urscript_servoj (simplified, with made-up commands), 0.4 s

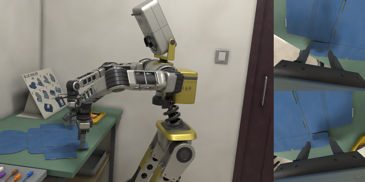R joints 79 43 -97 86 90 -70 33, 487 -200 838, -1 14 -99, 16 -98 -14, 60. L joints 96 30 -122 99 93 -53 76, 438 101 839, 3 -14 -99, 16 -98 15, 60. Torso joints 410. Base. Camera 457 1539 1376, -18 -96 -19, -98 17 7
right: servoj([1.3858, 0.7507, -1.6906, 1.5042, 1.5638, -1.2236, 0.5834])
right: rq_move(116)
left: servoj([1.6840, 0.5236, -2.1232, 1.7352, 1.6201, -0.9220, 1.3286])
left: rq_move(117)
set_torso([0.410])
set_base([0.000, 0.000, 0.0000])

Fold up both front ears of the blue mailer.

right: servoj([1.3290, 0.7801, -1.6584, 1.4904, 1.5996, -1.1484, 0.5154])
left: servoj([1.6439, 0.5699, -2.1239, 1.7657, 1.5473, -0.8235, 1.3467])
set_base([0.000, 0.000, -0.0001])
